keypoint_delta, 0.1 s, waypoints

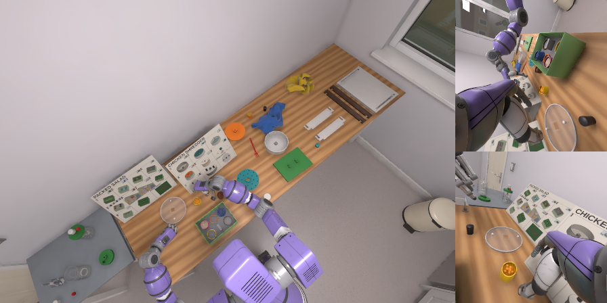R -289 1345 299, -15 98 -16, -95 -10 28, 42, tips 15 8 124, 15 86 126, 6 44 74, -10 40 66. L -449 1287 86, -35 79 50, -81 1 -58, 35, tips 15 -13 124, 15 -81 126, 7 -44 74, -10 -40 66. Base. Camera 1471, -8 92 39, 100 9 0

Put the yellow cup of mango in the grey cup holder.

R482525491481495482496496495t500500500i500500500m500500500r500500499 L462498490487500480486500496t500500500i500500500m500500499r500500499 B500500500
